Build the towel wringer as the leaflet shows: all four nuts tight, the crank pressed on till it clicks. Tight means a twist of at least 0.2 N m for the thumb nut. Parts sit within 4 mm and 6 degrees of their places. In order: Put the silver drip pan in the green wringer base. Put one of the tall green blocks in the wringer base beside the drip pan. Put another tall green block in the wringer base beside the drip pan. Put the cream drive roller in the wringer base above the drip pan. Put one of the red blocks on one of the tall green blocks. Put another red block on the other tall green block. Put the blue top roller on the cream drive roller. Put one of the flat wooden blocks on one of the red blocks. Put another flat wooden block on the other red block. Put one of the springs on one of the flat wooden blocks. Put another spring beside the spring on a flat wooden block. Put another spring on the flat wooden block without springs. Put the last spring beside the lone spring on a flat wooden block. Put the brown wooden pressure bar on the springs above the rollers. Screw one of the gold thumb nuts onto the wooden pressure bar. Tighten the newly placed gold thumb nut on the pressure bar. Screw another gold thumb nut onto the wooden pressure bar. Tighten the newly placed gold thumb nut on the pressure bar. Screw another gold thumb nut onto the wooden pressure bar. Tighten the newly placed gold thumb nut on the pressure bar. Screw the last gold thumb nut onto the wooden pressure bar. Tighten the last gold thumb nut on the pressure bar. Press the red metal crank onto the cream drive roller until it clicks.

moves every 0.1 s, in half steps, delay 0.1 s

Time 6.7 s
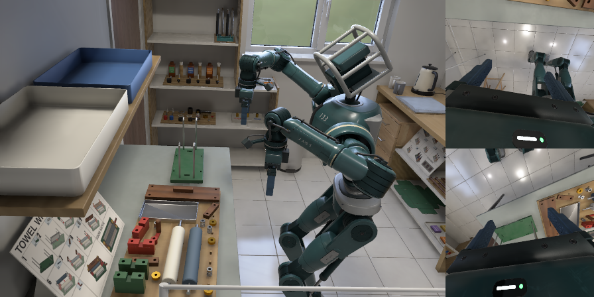C527 R530642592500600500486500401110e566598657 L547656497499600500514500599110e605620453

hold
R500496500 L500496500
R500484500e500484500 L500484500e500484500
R500468500e500466500 L500468500e500468500
R500454500e500456500 L500454500e500454500
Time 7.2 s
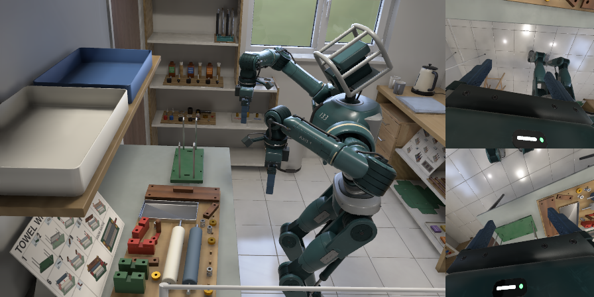C527 R530640592500600500486500401110e567597657 L547653496499600500514500599110e605619453

R500446500e501454498 L500446500e501448503
R500448500e501454498 L500448500e501448503
R500456500e500456500 L500456500e500456500
R500458500e500456500 L500458500e500458500
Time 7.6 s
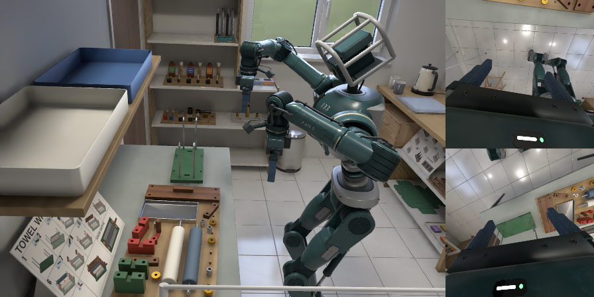C527 R530629592500600500486500401110e567587656 L547642497500600500514500599110e605608453

R500458500e500456500 L500458500e500456500
R500456500e500456500 L500456500e500456500
R500458500e500456500 L500456500e500458500
R500462500e499460502 L500462500e498462499
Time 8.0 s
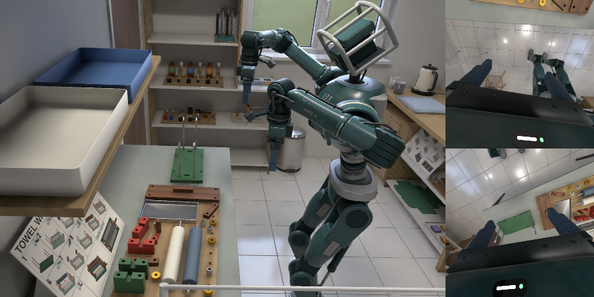C527 R530620592500600500486500401110e567578656 L547633497499600500514500599110e605599453

R500474500e498464504 L500474500e497472497
R500488500
hold
hold
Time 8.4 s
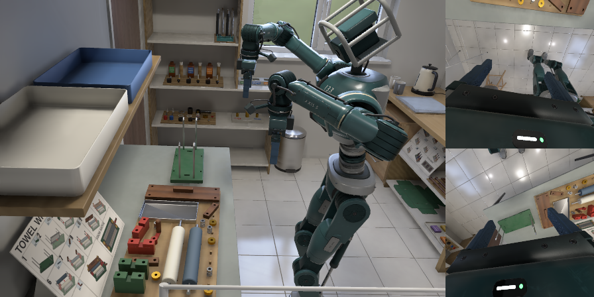C527 R530615592500600500486500401110e566571657 L547629497499600500514500599110e605593453

hold
L500498500
hold
B502502504
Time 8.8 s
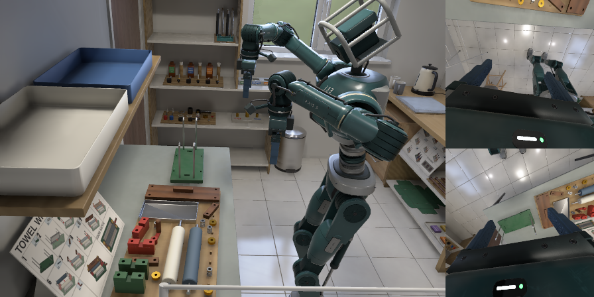C527 R530615592500600500486500401110e567571657 L547629497499600500514500599110e605593453

B506507511
B510512519
B514517527
B518522534
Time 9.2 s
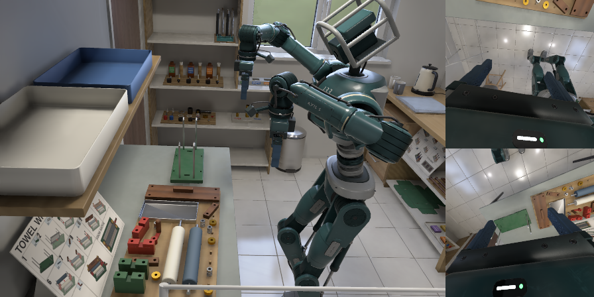C527 R527615585500600500490500401110e562571653 L547628490499600500510501599110e606593450

B521526541
B523530546
B526533552
B528536556
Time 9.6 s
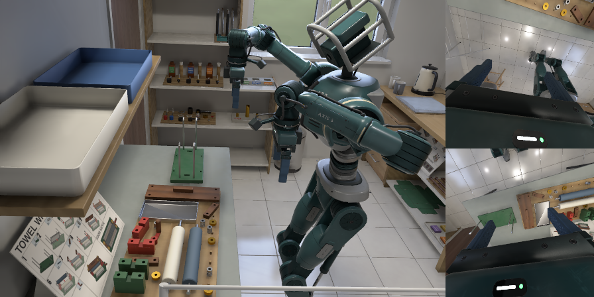C527 R517615561500600500502500400110e545571634 L549628470499600500498500600110e612593438

B529537559
B530539561
B531540562
B531540562
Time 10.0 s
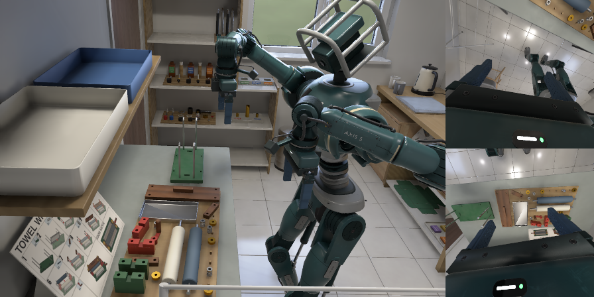C527 R508615526500600500520500402110e523571604 L555628442499600500480500598110e623593422

B530539561
B529538559
B528536556
B526533552
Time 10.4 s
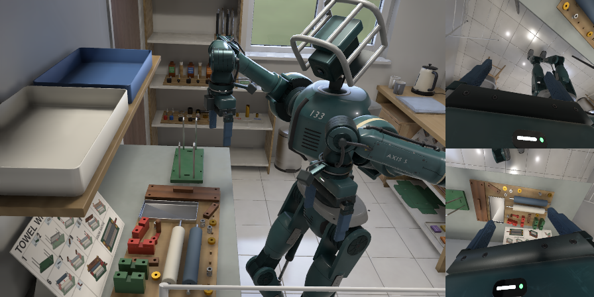C527 R506615490500600501537500407110e506571568 L567629415500600500463500593110e638593407

B523530547
B520526541
B517521534
B514517527
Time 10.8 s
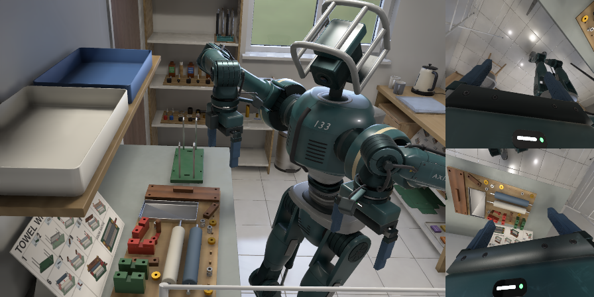C527 R508615462500600501549501413110e498571538 L580629396500600500451500587110e651593398

B511512520
B507507512
hold
hold
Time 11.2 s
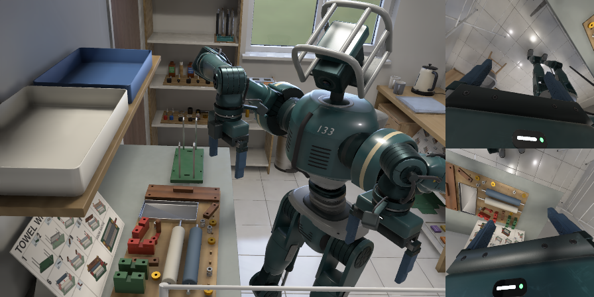C527 R510615451500600501554501416110e496571525 L585629389500600500447500585110e657593394

R486522527500528500460
R471548551500556500460
R463558563500570500460
R463556563500570500460
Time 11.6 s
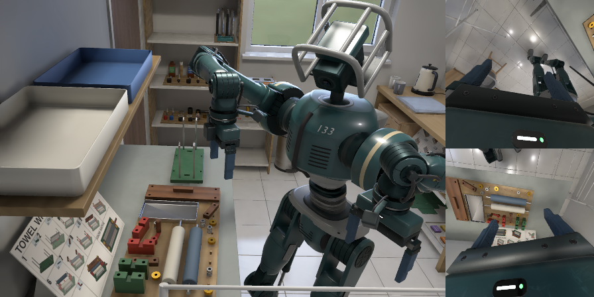C527 R506622459500600501530501405091e493572530 L584629390500600499447500585110e657593394

R464556561500570500460e482504564
R465558559500570500460
R465556559500570500460
R464556561500568500460
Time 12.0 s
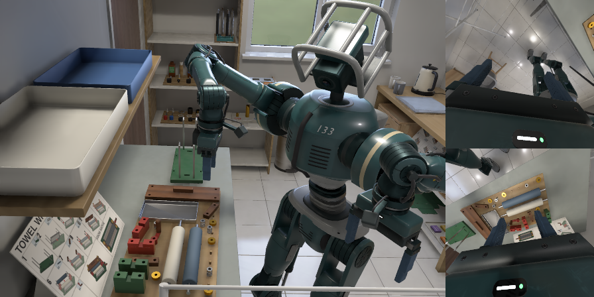C527 R499634472500600501479501402055e488574544 L584629390500600500447500585110e657593394

R464556561500568500463
R466556562500568500500e495512557
R466556562500570500500e497512556
R464556561500570500500e498514554
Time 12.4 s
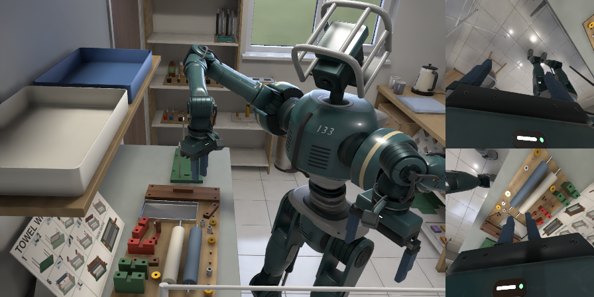C527 R491646485500600500434500425019e486577557 L584629390500600499447500585110e657593394

R464556561500570500500
R464556561500568500500
R466556562500568500500e496536553
R466556562500570500500e495550557
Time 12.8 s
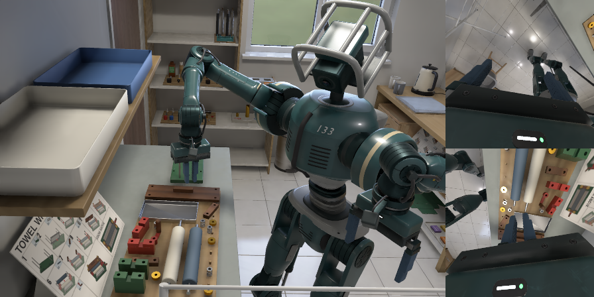C527 R484658498500600500406500467014e485581568 L584629390500600499447500585110e657593394

R464558561500570500500e495560555
R464558561500568500500e499564556
R464556561502568501500e504560554
R464556561502570501500e509550548
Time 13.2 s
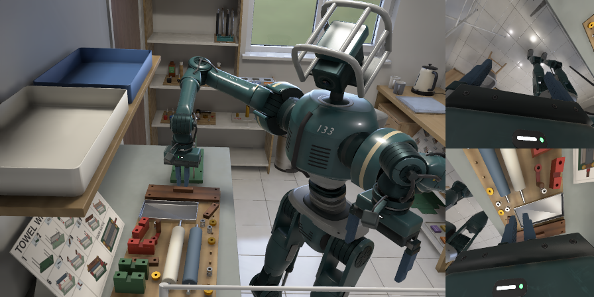C527 R476670511501600500402501517014e484593581 L584628390500600500447500585110e657593394

R464556561500570500500e514550548
R464556561500570500500e516544547
R464556561500568500500e517536540
R464558561500568500500e519532537
